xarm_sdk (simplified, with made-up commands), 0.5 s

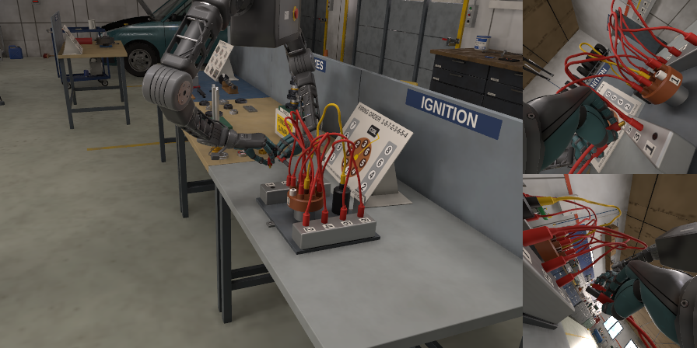R -83 11 932, 53 74 -42, -16 57 81, 8, tips 16 36 124, 21 59 126, 4 59 125, -13 55 123. L -66 117 953, -45 -46 -77, 84 7 -53, 10, tips 15 -34 124, 22 -58 126, 4 -59 124, -13 -52 121. Base. Camera -459 1467 1500, 27 -88 -39, -95 -30 2
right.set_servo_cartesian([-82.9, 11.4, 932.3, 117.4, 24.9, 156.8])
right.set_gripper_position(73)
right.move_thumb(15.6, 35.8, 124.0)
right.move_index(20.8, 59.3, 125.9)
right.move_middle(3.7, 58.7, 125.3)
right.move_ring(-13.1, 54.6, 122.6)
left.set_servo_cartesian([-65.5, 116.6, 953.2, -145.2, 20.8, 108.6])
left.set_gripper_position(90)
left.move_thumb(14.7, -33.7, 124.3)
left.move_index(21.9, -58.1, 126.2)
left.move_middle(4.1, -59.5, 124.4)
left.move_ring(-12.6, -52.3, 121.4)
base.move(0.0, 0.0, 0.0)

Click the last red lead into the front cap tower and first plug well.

right.set_servo_cartesian([-68.2, 47.3, 937.8, 105.9, 43.2, 160.5])
right.set_gripper_position(0)
right.move_thumb(17.3, 57.6, 115.0)
right.move_index(19.9, 44.3, 120.3)
right.move_middle(4.1, 52.0, 122.3)
right.move_ring(-12.8, 52.6, 121.9)
left.set_servo_cartesian([-74.6, 151.3, 968.8, -140.2, 32.8, 105.8])
left.set_gripper_position(0)
left.move_thumb(17.0, -56.8, 115.4)
left.move_index(20.1, -42.2, 119.3)
left.move_middle(4.3, -54.4, 122.3)
left.move_ring(-12.6, -52.2, 121.4)
